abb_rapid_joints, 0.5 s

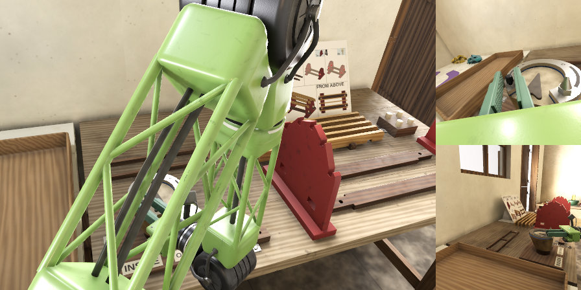R joints 13 44 140 100 91 -4, 665 105 143, 38 92 0, 92 -38 0, 21. Torso joints 561. Base. Camera 173 -189 692, 79 21 -57, 30 -95 7
MoveAbsJ [12.9,43.9,140.2,99.5,90.7,-3.9], vmax, fine, tool0;
g_MoveTo 21.4;
Set_torso [560.6];
Set_base [0.0,0.0,0.0];

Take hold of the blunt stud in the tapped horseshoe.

MoveAbsJ [12.9,42.2,139.7,98.6,89.9,-3.1], vmax, fine, tool0;
g_MoveTo 25.1;
Set_base [0.1,-0.1,0.0];
